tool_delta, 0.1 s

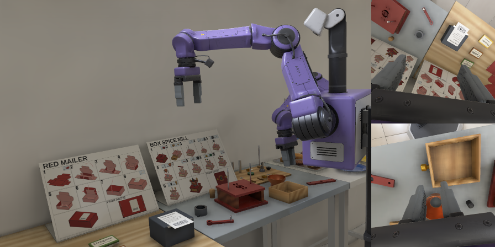R 443 432 1501, 10 99 -13, -81 1 -58, 28. L 7 102 1228, 0 100 0, -60 0 -80, 94. Base. Camera 568, -1 15 99, 100 7 0

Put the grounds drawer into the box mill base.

R498496547498502504500 L500500500500500500500 B500500500
